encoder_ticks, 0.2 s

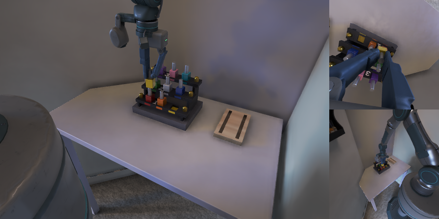R joints 6 41 111 5 28 -15, 537 -43 180, 0 4 -100, -8 100 4, 14. Torso joints 293. Camera 7 -354 475, 73 35 -59, 42 -91 -1
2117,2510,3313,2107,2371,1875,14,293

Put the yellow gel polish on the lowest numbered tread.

2178,2530,3281,2099,2386,1889,9,293
